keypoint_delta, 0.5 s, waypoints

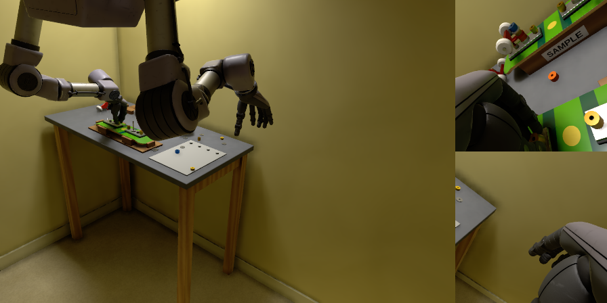R 91 343 916, 0 100 0, 57 0 82, 96, tips 15 -12 123, 26 105 124, 5 106 125, -16 106 122, -40 102 103. L -443 501 1297, -12 99 4, -32 -1 -95, 6, tips 15 -36 124, 21 -58 125, 5 -56 125, -11 -40 65, -27 -38 58. Base. Camera 1348, 4 43 90, 100 -8 0

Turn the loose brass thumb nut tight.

R500500500500500501500500500 L484500489516500545540500498t500486495i499507497m500506497r500500494l500500495 B500500500
